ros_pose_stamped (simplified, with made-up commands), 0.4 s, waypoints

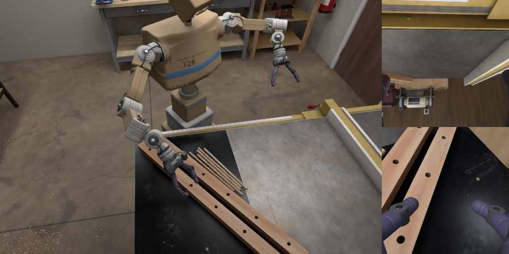R 631 -471 134, 75 13 -64, 35 -91 23, 62, tips 0 -40 146, 0 39 147. L 479 302 168, 69 -32 -64, 42 91 0, 126, tips 0 75 146, 0 -74 147. Base. Camera 990 -732 987, -53 40 -75, 62 79 -2
right_pose: {position: {x: 0.6315, y: -0.4713, z: 0.1342}, orientation: {x: 0.881, y: 0.213, z: 0.422, w: 0.027}}
right_gripper: {position: 0.0621}
right_thumb: {thumb_x: 0.0000, thumb_y: -0.0397, thumb_z: 0.1460}
right_index: {index_x: 0.0000, index_y: 0.0390, index_z: 0.1469}
left_pose: {position: {x: 0.4791, y: 0.3023, z: 0.1675}, orientation: {x: 0.193, y: 0.886, z: -0.090, w: 0.412}}
left_gripper: {position: 0.1261}
left_thumb: {thumb_x: 0.0000, thumb_y: 0.0745, thumb_z: 0.1460}
left_index: {index_x: 0.0000, index_y: -0.0740, index_z: 0.1466}
base: {forward: 0.0000, left: 0.0000, turn_left: 0.000}

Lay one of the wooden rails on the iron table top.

right_pose: {position: {x: 0.6521, y: -0.4264, z: 0.0834}, orientation: {x: 0.931, y: 0.064, z: 0.359, w: -0.024}}
right_gripper: {position: 0.0622}
right_thumb: {thumb_x: 0.0000, thumb_y: -0.0397, thumb_z: 0.1461}
right_index: {index_x: 0.0000, index_y: 0.0393, index_z: 0.1469}
left_pose: {position: {x: 0.4791, y: 0.3031, z: 0.1674}, orientation: {x: 0.193, y: 0.886, z: -0.091, w: 0.412}}
left_index: {index_x: 0.0000, index_y: -0.0741, index_z: 0.1465}
base: {forward: 0.0000, left: 0.0001, turn_left: 0.000}
